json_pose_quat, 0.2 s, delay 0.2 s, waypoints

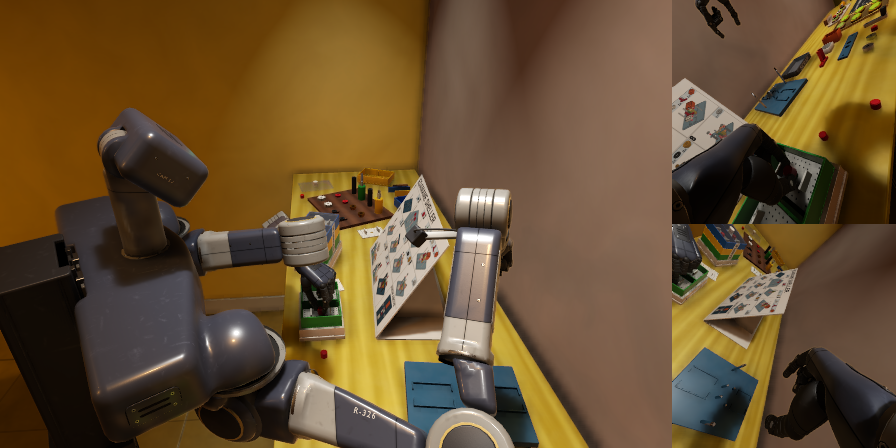R 532 -244 322, 16 -18 -97, 72 69 -1, 39, tips 15 9 124, 15 84 125, 6 43 74, -10 40 66, -22 39 60. L 424 154 74, 4 -16 -99, -35 92 -17, 5, tips 15 -32 124, 16 -58 125, 7 -45 63, -10 -42 56, -22 -41 51. Base. Camera -37 -644 795, 48 75 -46, 84 -55 -2
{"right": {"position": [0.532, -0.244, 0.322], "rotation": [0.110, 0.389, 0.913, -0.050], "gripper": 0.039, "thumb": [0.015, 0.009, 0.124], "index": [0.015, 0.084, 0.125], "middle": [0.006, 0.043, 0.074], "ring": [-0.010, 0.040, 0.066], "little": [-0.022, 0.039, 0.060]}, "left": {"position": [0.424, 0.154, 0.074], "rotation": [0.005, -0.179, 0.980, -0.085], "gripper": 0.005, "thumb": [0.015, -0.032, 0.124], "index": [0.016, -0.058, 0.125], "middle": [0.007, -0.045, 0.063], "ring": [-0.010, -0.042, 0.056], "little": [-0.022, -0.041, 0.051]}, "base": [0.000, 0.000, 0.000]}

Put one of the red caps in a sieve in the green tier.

{"right": {"position": [0.533, -0.244, 0.322], "rotation": [0.110, 0.384, 0.916, -0.050], "index": [0.015, 0.083, 0.125], "little": [-0.021, 0.039, 0.060]}, "left": {"position": [0.424, 0.153, 0.068], "rotation": [0.007, -0.184, 0.980, -0.081], "gripper": 0.000, "thumb": [0.016, -0.044, 0.120], "index": [0.018, -0.047, 0.121], "ring": [-0.010, -0.042, 0.057], "little": [-0.021, -0.041, 0.052]}}
